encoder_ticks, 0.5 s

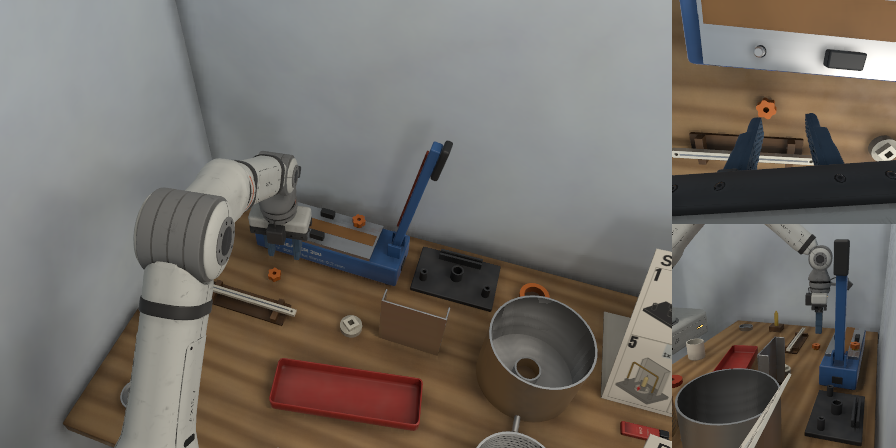R joints -5 40 90 0 50 -1, 654 51 91, 0 0 -100, 11 -99 0, 42. Torso joints 452. Camera -16 -270 1062, 61 19 -77, 29 -96 -1
1993,2507,3067,2048,2617,2033,42,452

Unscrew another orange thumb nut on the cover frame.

2058,2545,2901,2049,2745,2216,42,452
